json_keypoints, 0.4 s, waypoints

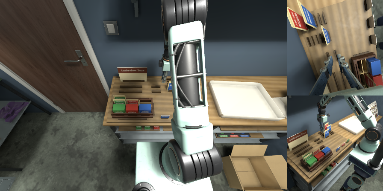R 561 -15 977, -1 0 -100, -100 0 1, 20. Base. Head 0 55. Camera -8 135 1581, 57 0 -82, 0 -100 0
{"arm": {"points": [562.3, -14.4, 1097.4, 581.3, -14.7, 977.2, 541.3, -14.7, 977.5]}, "base": [0.0, 0.0, 0.000], "head": [-0.001, 0.960]}

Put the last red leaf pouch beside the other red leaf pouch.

{"arm": {"points": [651.2, -151.3, 1094.5, 672.7, -151.7, 974.6, 629.7, -151.6, 974.5]}, "base": [-0.2, -0.2, 0.000]}
